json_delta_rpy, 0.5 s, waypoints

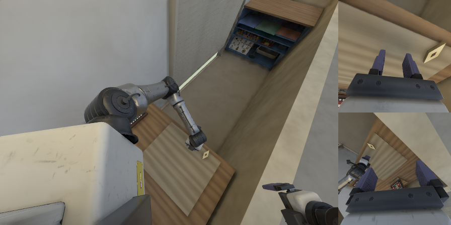R 480 -80 1244, 0 0 -100, 0 -100 0, 94. L 350 198 882, 0 0 -100, 75 -66 0, 44. Base. Camera 170 63 1668, 8 46 -88, 99 -16 0

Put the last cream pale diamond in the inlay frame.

{"right": {"position": {"x": -0.1, "y": 0.0, "z": 0.0}}, "left": {"position": {"x": 85.7, "y": -65.3, "z": -8.8}, "rotation": {"roll": -0.1, "pitch": -0.3, "yaw": 10.4}}, "base": {"forward": 0.0, "left": -0.3, "turn_left": 0.0}}
